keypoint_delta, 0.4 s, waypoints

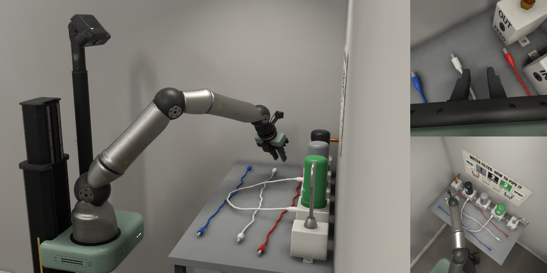R 281 508 1679, 42 81 42, 74 -3 -67, 26. Base. Camera 593, 0 25 97, 100 0 0

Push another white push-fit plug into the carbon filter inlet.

R508502529439499516459498552
